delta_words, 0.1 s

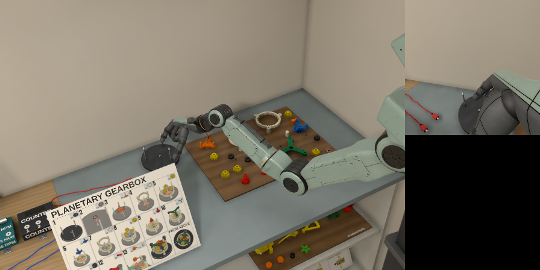R -214 1135 1316, -58 76 -28, -47 -3 88, 65, tips 20 -3 149, 20 110 151, 8 53 90, -13 48 80. Base. Camera 1271, -5 64 77, 100 8 0

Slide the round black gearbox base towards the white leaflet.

R left 9 down 21 away 21 tipnear 1 cw 1 close 10t500510500i500496499m500500500r500500501 B500500500
